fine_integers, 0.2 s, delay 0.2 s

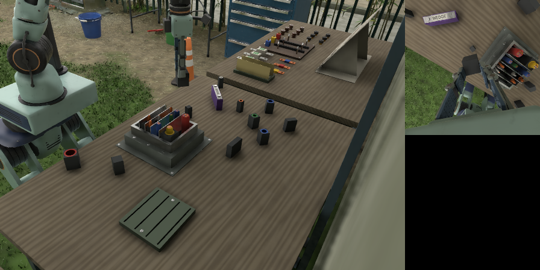R 383 290 202, 0 1 -100, 72 -69 -1, 38. Base. Camera 936 -522 660, -39 70 -60, 86 52 5
38317,29008,20156,-28824,-12265,-104,3830,0,0,0

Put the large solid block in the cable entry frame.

42620,21863,20225,-26559,-16709,-133,2915,6,-1,0
